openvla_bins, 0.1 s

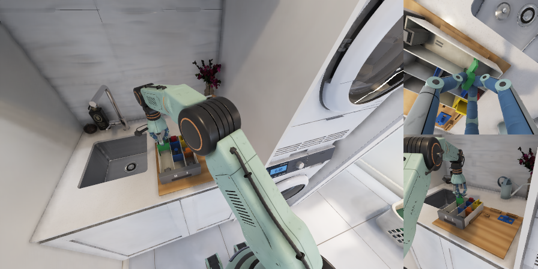R -202 36 682, 3 74 67, -32 -62 71, 6, tips 0 -15 146, 6 7 143, -6 7 143. Base. Head -18 43. Camera 609, 0 -73 -69

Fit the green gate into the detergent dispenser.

128 129 129 128 128 128 7 128 128 128 128 128 128 128 128 128 128 128 128 128 128
